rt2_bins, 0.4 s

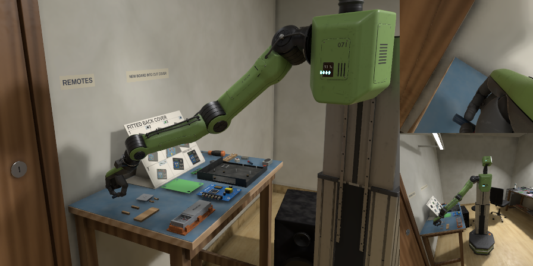R 486 -608 55, 0 0 -100, 18 -98 0, 1, tips 18 35 106, 19 55 108, 6 45 63, -10 43 55. Base. Camera 1028 429 534, -66 -72 -22, -73 68 -3

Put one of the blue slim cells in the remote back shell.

0 128 129 128 128 128 128 254 128 128 128 128 128 128 128 128 128 128 128 128 128 128 168
